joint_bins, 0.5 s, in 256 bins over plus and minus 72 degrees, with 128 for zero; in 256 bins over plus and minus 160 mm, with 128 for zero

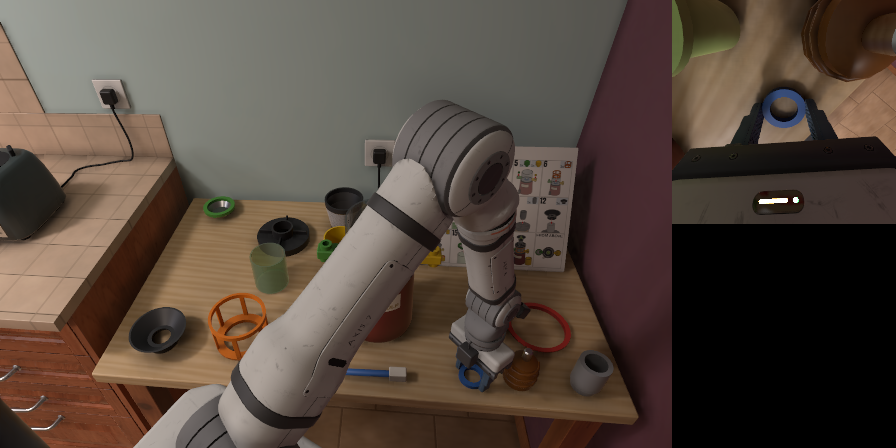R joints 22 42 119 0 19 2, 482 -172 14, 1 0 -100, -41 -91 0, 50. Torso joints 509. Base. Camera -56 -226 816, 64 43 -64, 53 -85 -4

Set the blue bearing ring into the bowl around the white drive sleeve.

128 118 129 128 137 127 108 128 128 128 128
